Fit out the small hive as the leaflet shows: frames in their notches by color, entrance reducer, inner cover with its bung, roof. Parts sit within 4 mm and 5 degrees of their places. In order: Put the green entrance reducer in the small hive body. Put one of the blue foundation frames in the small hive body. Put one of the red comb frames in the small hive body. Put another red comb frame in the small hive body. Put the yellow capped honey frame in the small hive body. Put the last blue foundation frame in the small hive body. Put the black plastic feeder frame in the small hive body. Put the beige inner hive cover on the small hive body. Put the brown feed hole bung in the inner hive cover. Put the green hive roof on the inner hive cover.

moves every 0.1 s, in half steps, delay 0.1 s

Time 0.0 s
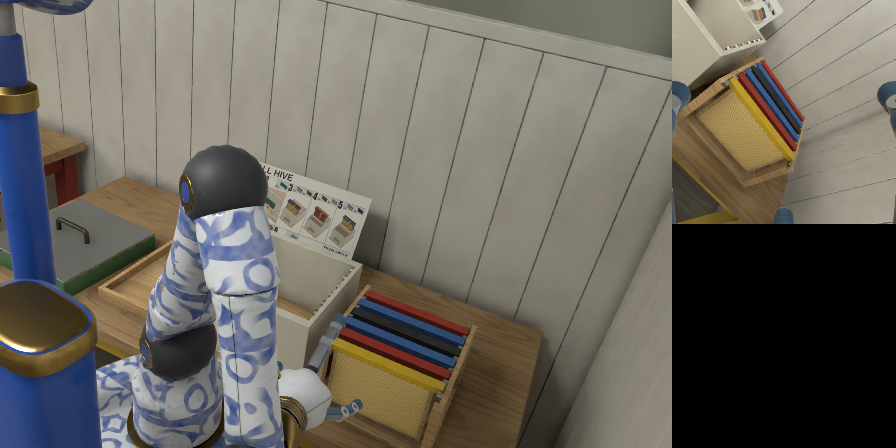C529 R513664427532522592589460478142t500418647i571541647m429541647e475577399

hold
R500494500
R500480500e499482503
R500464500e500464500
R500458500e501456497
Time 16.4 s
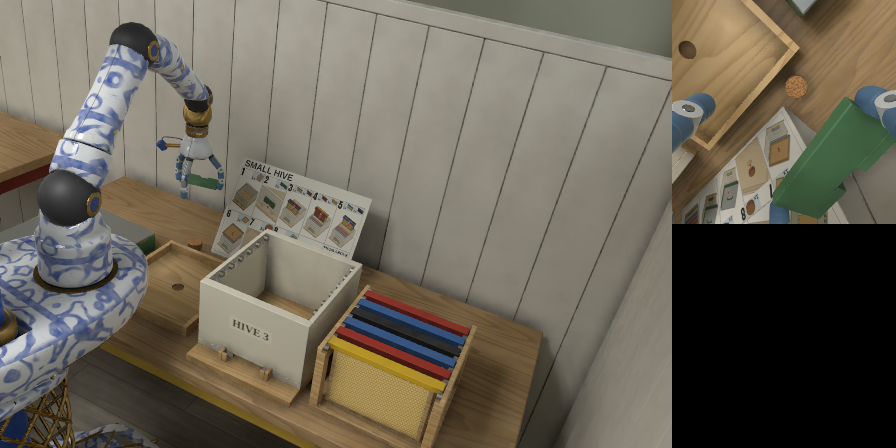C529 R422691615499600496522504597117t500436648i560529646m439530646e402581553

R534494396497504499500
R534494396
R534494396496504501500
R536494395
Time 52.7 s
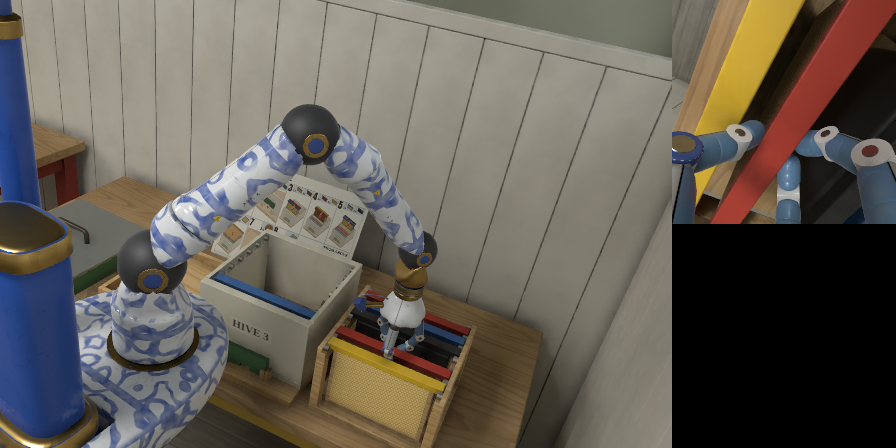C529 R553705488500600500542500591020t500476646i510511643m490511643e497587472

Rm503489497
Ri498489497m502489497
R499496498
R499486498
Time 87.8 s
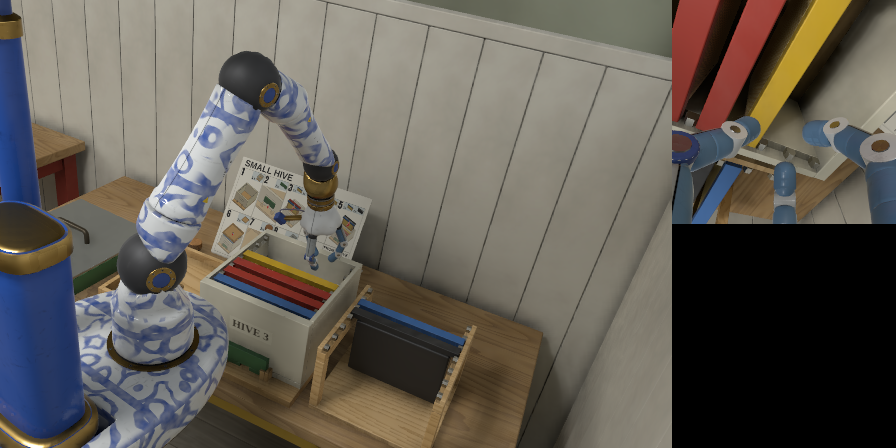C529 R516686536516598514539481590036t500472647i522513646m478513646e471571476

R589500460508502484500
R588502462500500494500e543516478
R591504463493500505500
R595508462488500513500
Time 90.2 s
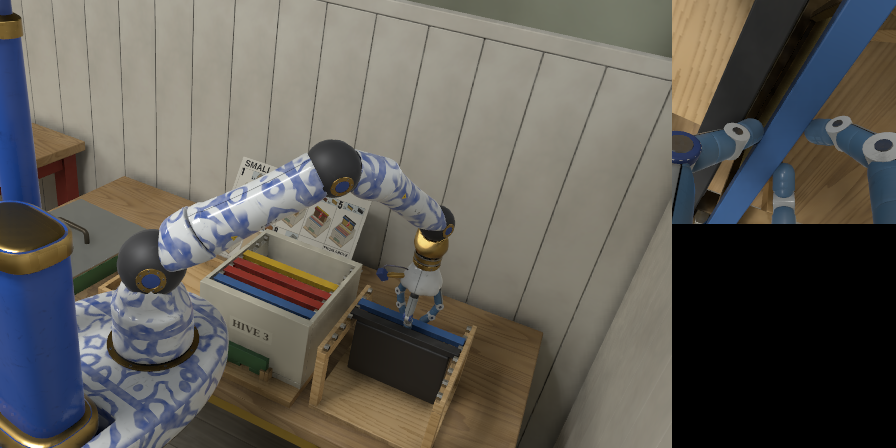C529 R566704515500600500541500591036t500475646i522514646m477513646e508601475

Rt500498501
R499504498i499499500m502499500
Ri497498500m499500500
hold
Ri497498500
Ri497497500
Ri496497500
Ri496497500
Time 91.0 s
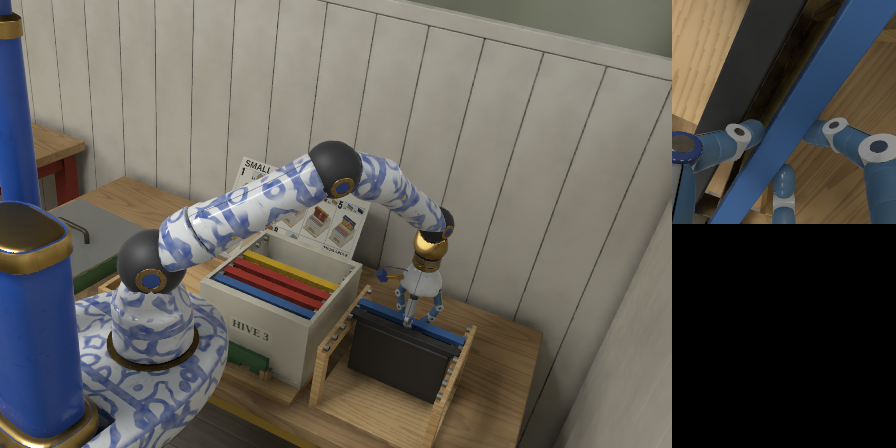C529 R566705515500600500541500591034t500475646i519512647m477513646e508602475

Rt500500501i498498499m502499500
Rt500505498i493494496m508496497
Rt500509497i488491493m513493495
Rt500511496i486490492m513492494
Rt500511496m509492496
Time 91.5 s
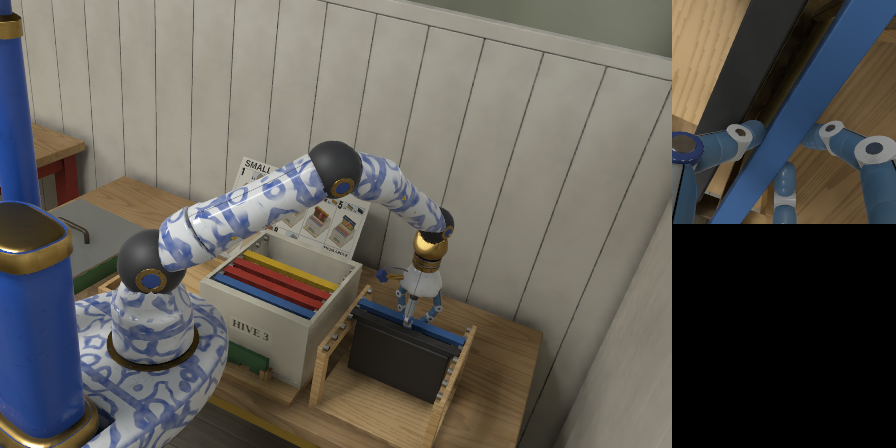C529 R566705515500600500541500591027t500476646i515512646m482512645e508602475

Ri493490495m504492497
Ri496489497m502492498
Ri497489497
R499500498
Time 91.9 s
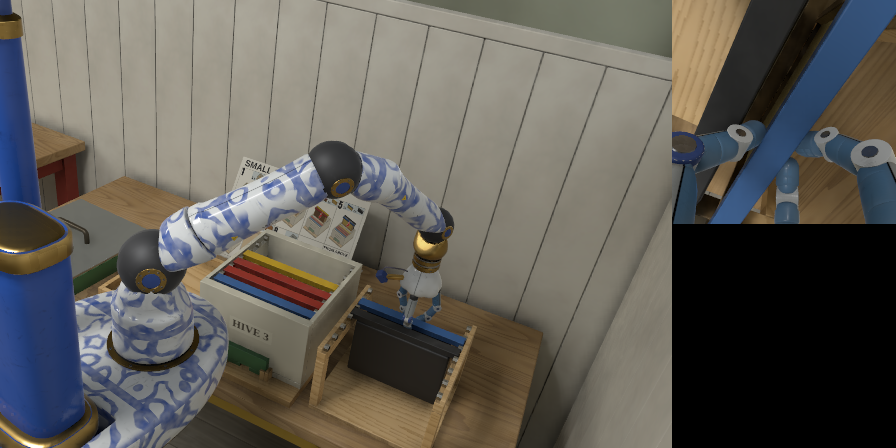C529 R566705515500600500541500591022t500476646i510511644m486511643e508602475

R499490498i498488497m502491498
R499478498
R499462498t500512495i499488497m501491498
R500448500i493492495m506495496
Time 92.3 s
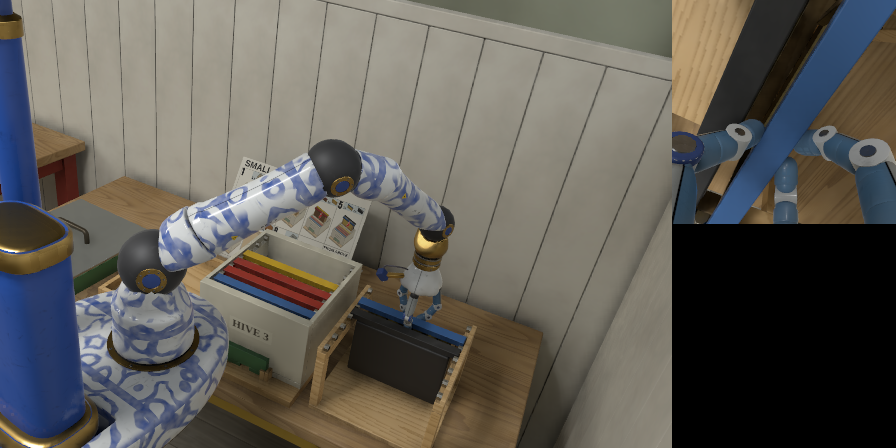C529 R566702515500600500541500591022t500475646i511509644m486510644e507599474

R503426501
R500406500
R500394500
R500392500
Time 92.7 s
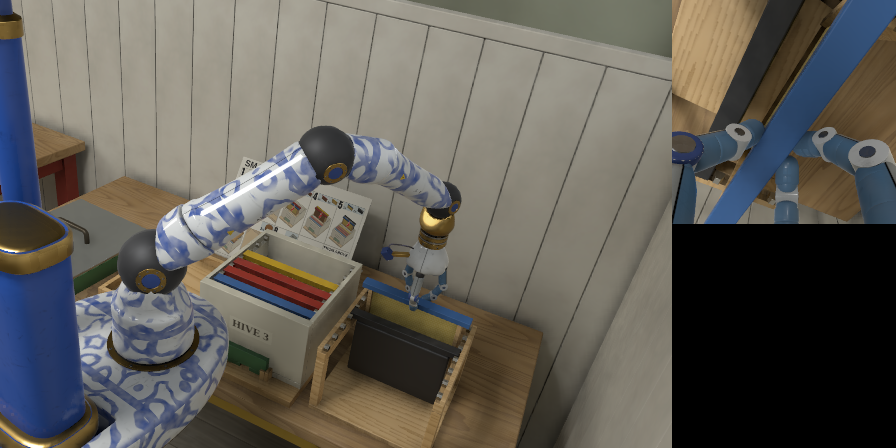C529 R566687515500600500541500591020t500475646i509510644m488510642e503594473

R500390500
R498392501
R486408508
R471430518e480480497
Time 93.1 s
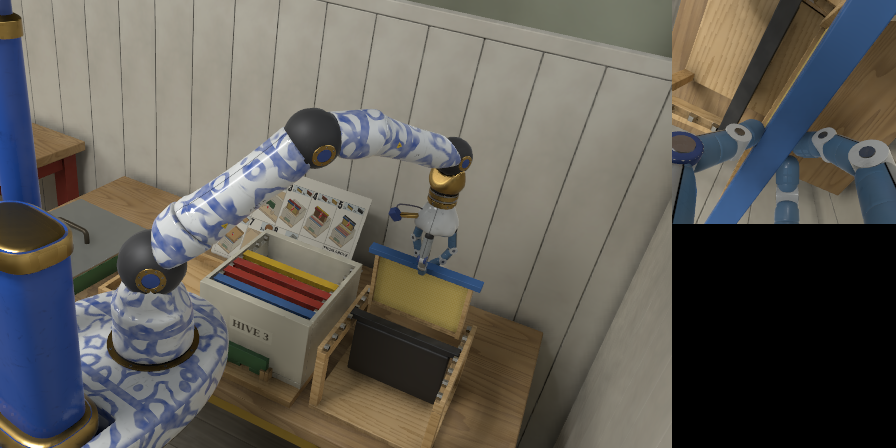C529 R565661515501600500541500591020t500475646i509510643m488510642e496586473

R450456531e472474500
R430478541i495491496m503494498
R415492552
R408500555
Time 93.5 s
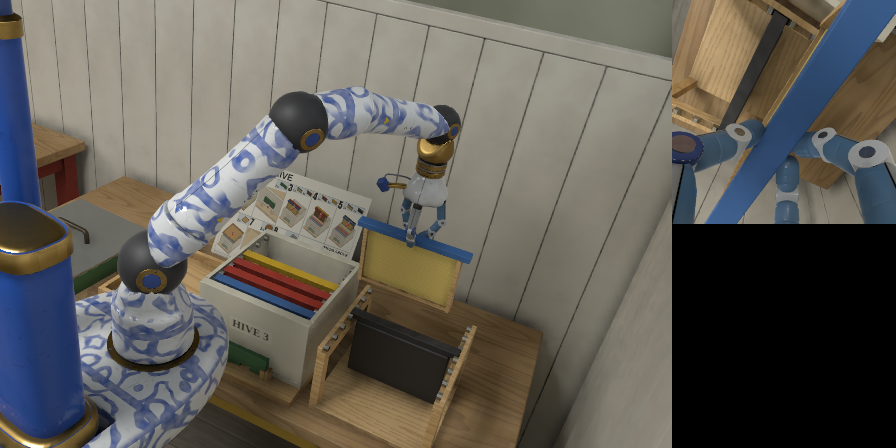C529 R553653522501600500541500591020t500475646i509510643m489510642e487579473

R406502555
R406502555
R407502557
R407502557
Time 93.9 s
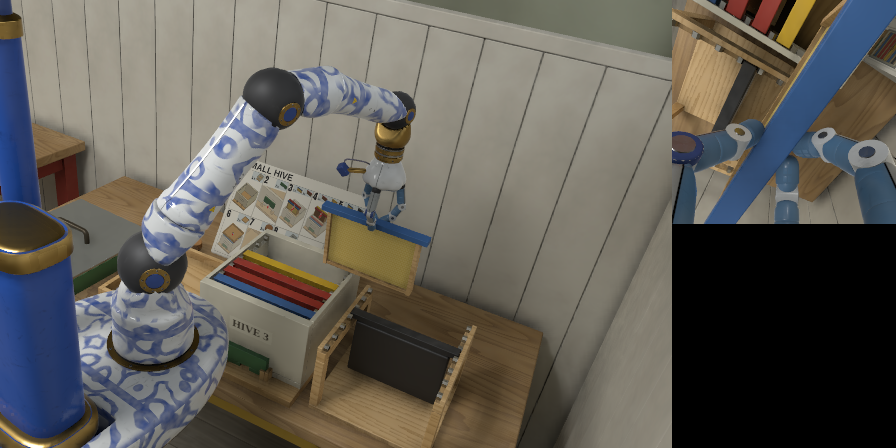C529 R532654534501600500541500591020t500475646i509510643m488510642e477574476

R406502555
R406502555i496490496m502494498
R411500553501498502500
R418502548
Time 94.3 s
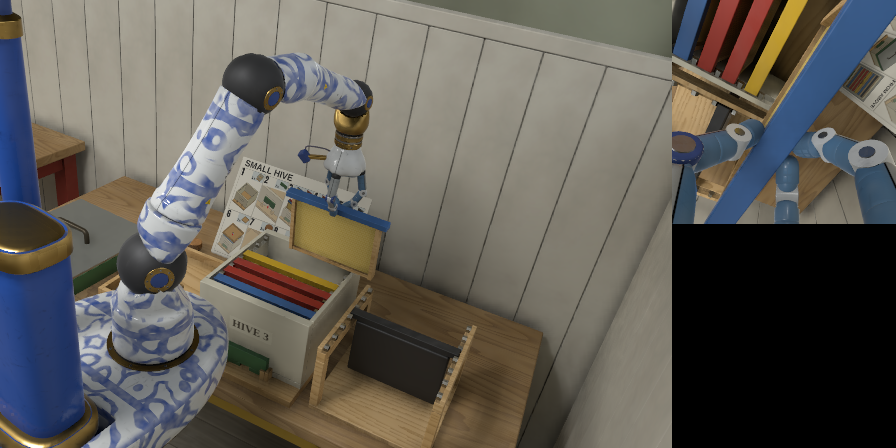C529 R512654547501600500541500591020t500475646i509510643m488510643e470571480

R439502536
R461500522
R482498509501500502500
R494498502
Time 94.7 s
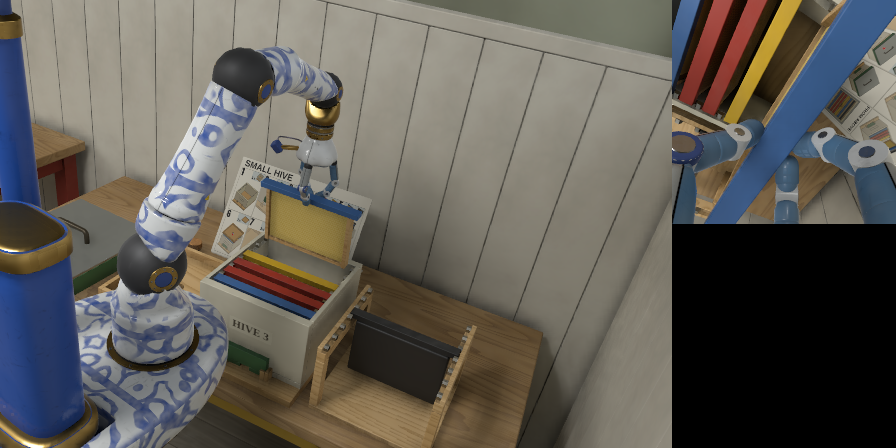C529 R500655553501600500541500591020t500475646i509510643m488510643e468571482

hold
hold
R498510501498500501500
R496520500496500501500e515508505
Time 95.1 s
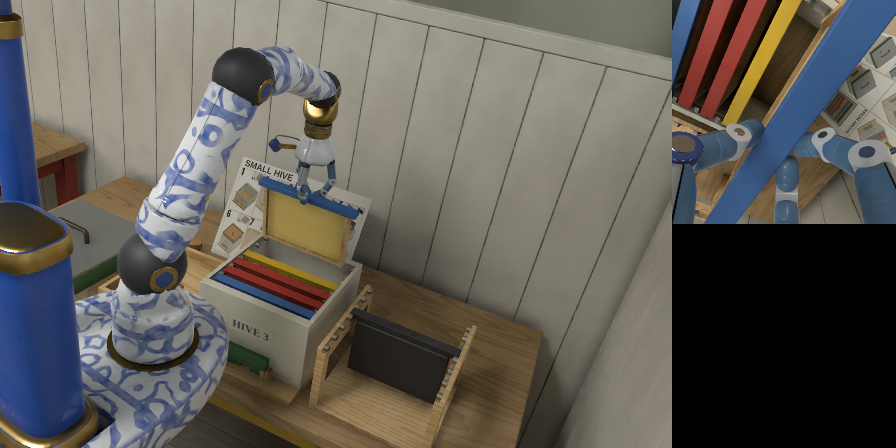C529 R500655553500600500541500591020t500475646i509510643m488510643e468571482

R497530499496498501500i497489496m502493498
R499538498
R500554500
R500568500
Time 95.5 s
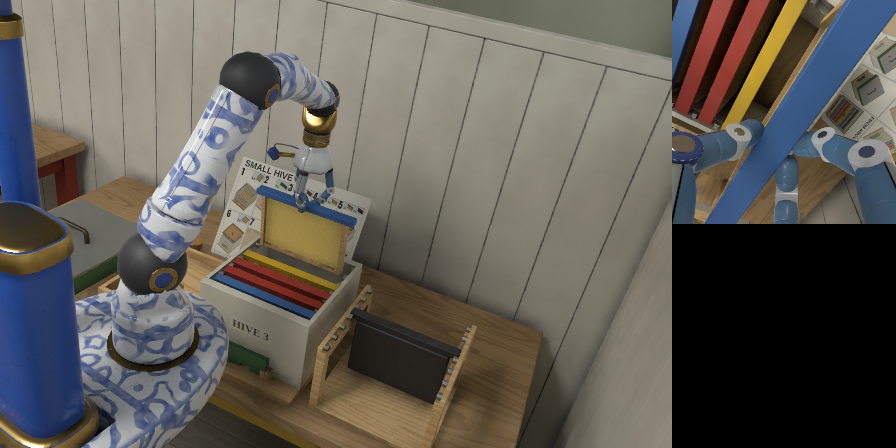C529 R499663553499600498540502592020t500475646i509509643m488509643e471573484

R500578500
R497586499
R499588498
R499582498
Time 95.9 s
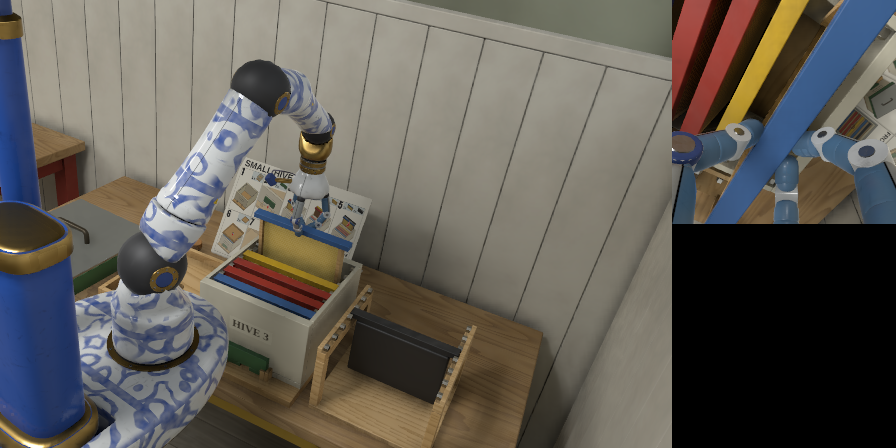C529 R499681553499600497540503592019t500475646i509509643m488509643e476578490

R499562498
R500540500
R500518500
hold
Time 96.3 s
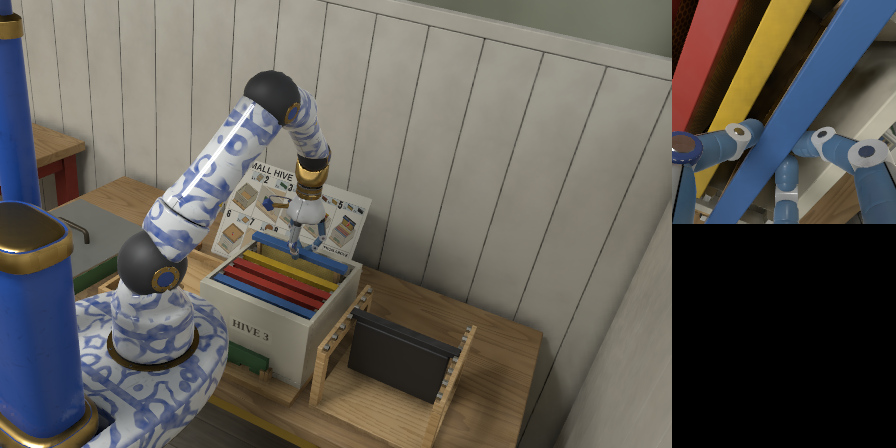C529 R499693553499600498540502592019t500475646i509509643m488509643e479582493

hold
R499506498
R499514498m501494499
R497520499
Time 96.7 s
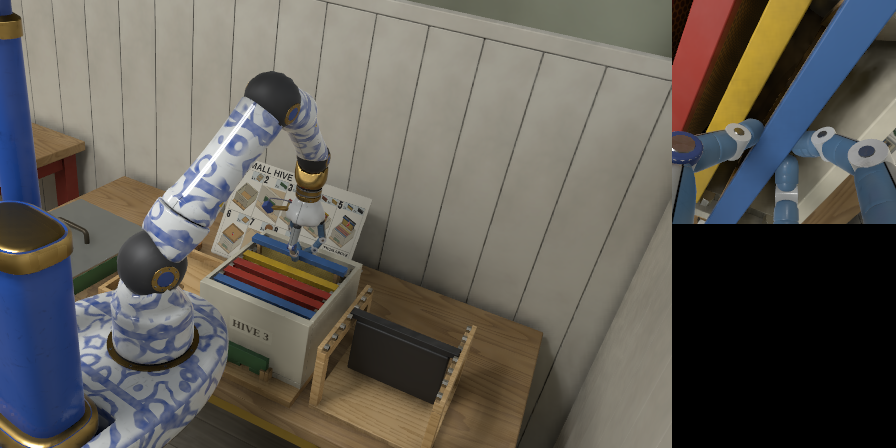C529 R499695553499600498540502592019t500475646i509509643m488509643e480582494

R497522499
R500524500
R502522499
R501514497
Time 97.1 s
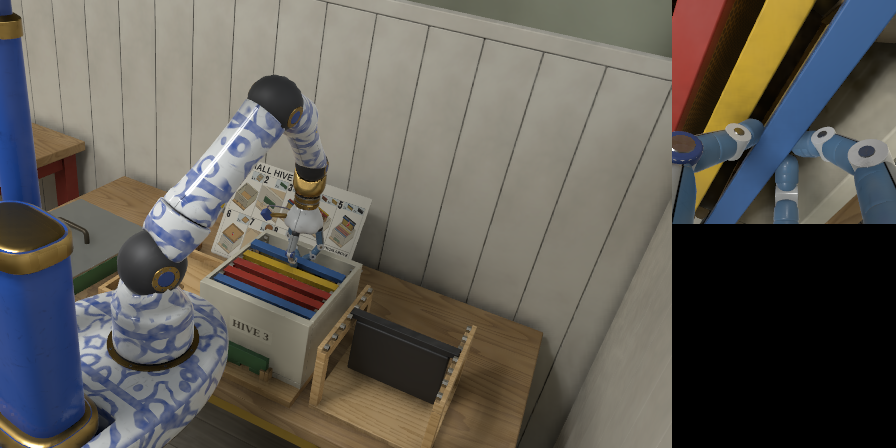C529 R499699553499600498540502592019t500475646i509510643m488510643e481584496

hold
hold
Rt500510496i498492497m501496498
Rt500503499i499497499m500498499
Rt500499500i501500500m499500500
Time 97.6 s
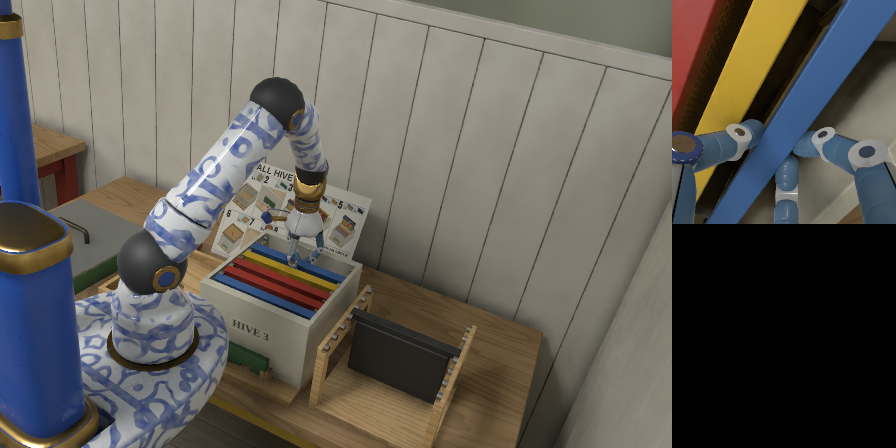C529 R499701553499600498540502592020t500475646i510510644m488510643e481585496

Rt500498500i501500500m499500500
Rt500497500i502500500m498500500
Rt500497500i503500500m497500500
Rt500496501
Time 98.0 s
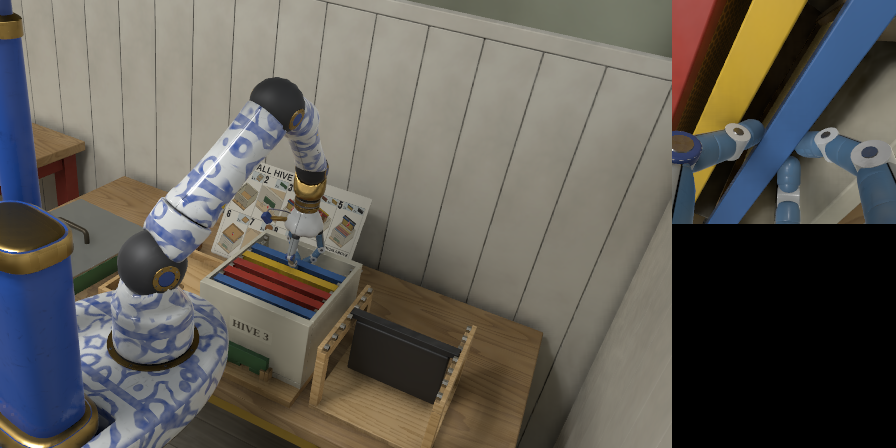C529 R499701553499600498540502592023t500475646i510512644m488512643e481585496

hold
Rt500495501m498499501
Rt500494501i501498500
hold
R499498496t500493501
Rt500493502
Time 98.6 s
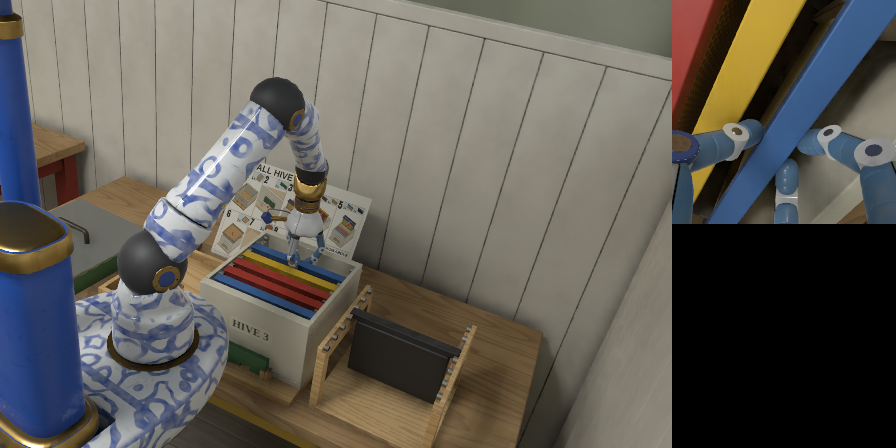C529 R499701553499600498540502592026t500474645i513512644m484512644e481585496

R499498496t500493502
Rt500493502i500499499m501500499
Rt500493502
Rt500492502
R499498496
R499488496i500499500
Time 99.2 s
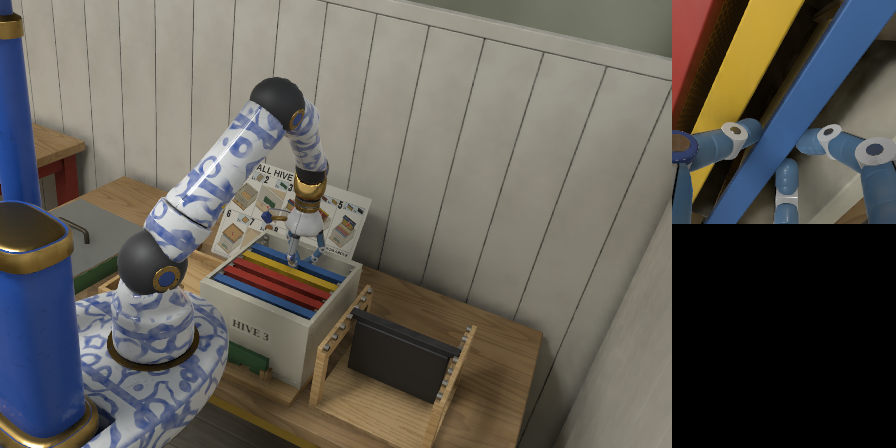C529 R499700553500600498540502592026t500473646i513511643m485512643e481585496

R498474494t500495502i511501503m492502503
R499452496i513502503
R502438495t500499502i510502503
R516446487505502496500t500504500i503502501
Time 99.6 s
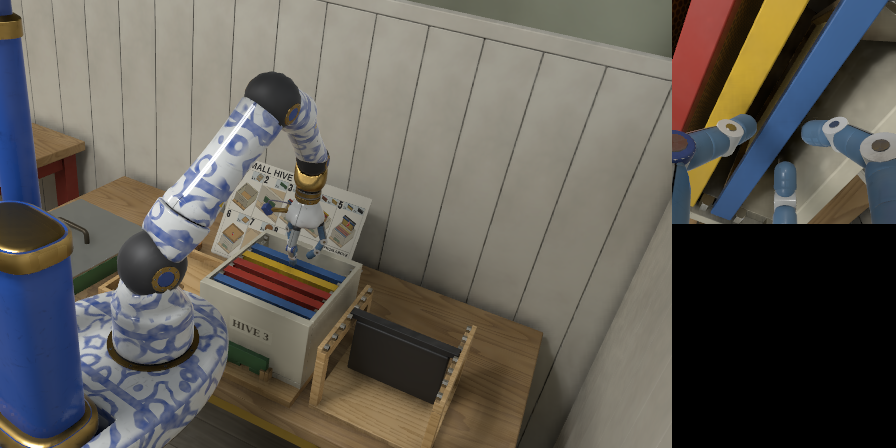C529 R499691553500600498540502592040t500468648i524513646m478513646e478580492

R533462474509502490500t500505499m499500501
R556480456514500486500i499500500
R574492442518500480500t500502499
R582496437519500477500
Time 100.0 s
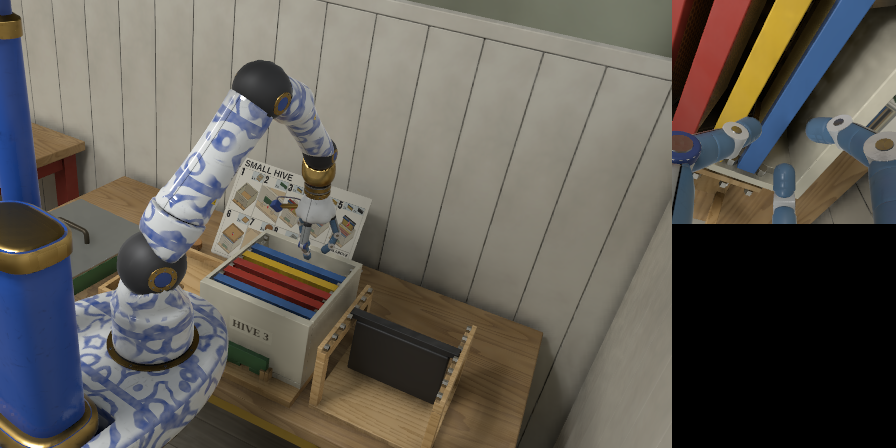C529 R511686544510599509540488591038t500473647i523513646m477513647e475574482

R581496435517500478500
R580496435514500481500e505490453
R579498438509500485500
R577502441500502496500
